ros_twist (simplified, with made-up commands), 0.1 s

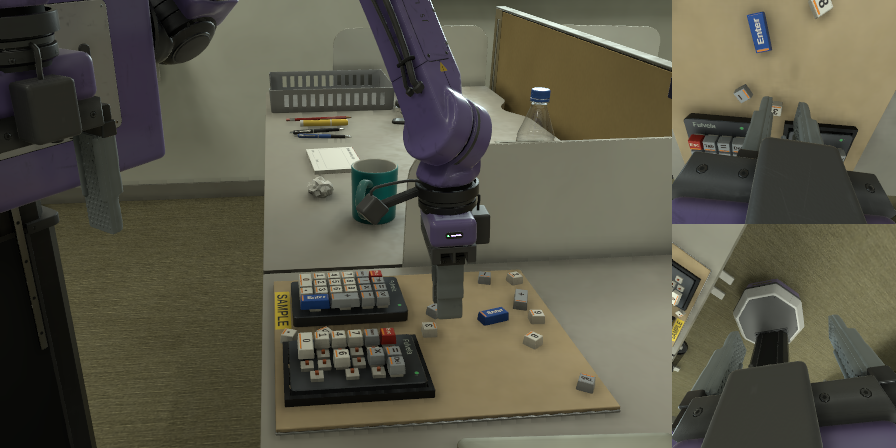R 387 -174 271, 0 0 -100, 0 -100 0, 94. L 506 242 59, 5 3 -100, 58 -82 0, 26. Base. Camera 794 -404 466, -52 75 -40, 82 57 -1

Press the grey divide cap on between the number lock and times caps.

right_twist: {linear: {x: 0.000, y: 0.000, z: 0.000}, angular: {x: 0.00, y: 0.00, z: 0.00}}
right_gripper: {position: 0.094}
left_twist: {linear: {x: -0.010, y: 0.286, z: -0.023}, angular: {x: 0.10, y: -0.14, z: -0.21}}
left_gripper: {position: 0.026}
cmd_vel: {linear: {x: 0.000, y: 0.000}, angular: {z: 0.00}}
